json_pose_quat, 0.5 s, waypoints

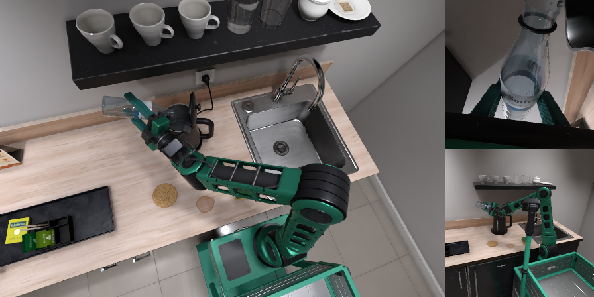R 854 350 287, 88 47 -1, -18 32 -93, 59. Camera 376 246 970, 32 -20 -92, -31 -95 10
{"arm": {"position": [0.854, 0.350, 0.287], "rotation": [0.661, -0.527, 0.475, -0.244], "gripper": 0.059}}

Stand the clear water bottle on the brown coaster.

{"arm": {"position": [0.803, 0.356, 0.237], "rotation": [0.482, -0.698, 0.366, -0.383], "gripper": 0.055}}
